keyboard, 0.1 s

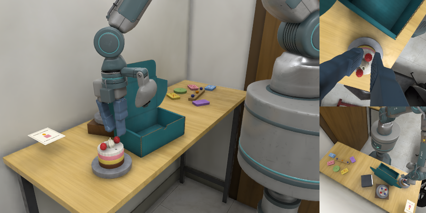R -113 325 629, 5 100 -2, 89 -6 -46, 20. Camera 434, 0 37 93, 100 -1 0

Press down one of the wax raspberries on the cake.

> a3 f1 w2
